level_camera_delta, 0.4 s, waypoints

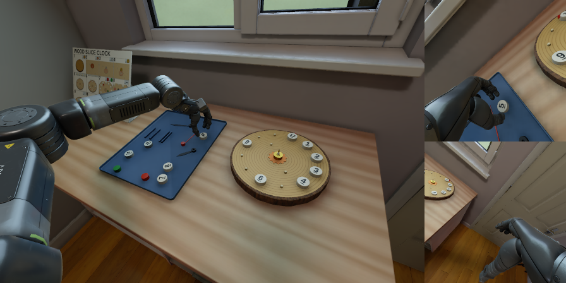R 432 105 -87, 0 100 1, 47 -1 88, 96, tips 15 -12 123, 21 106 124, 4 106 125, -13 107 122, -28 104 102. L -79 423 571, -1 100 0, -55 -1 -84, 38, tips 15 -20 125, 24 -73 125, 6 -73 125, -10 -40 66, -22 -39 60. Base. Head 29 30. Camera 466, -6 65 76, 100 10 0

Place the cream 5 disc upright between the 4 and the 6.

R500500500500500500500 L501515500501500499501t500498500i500501500m500502500r500500500l500500500 B500500500 E499500
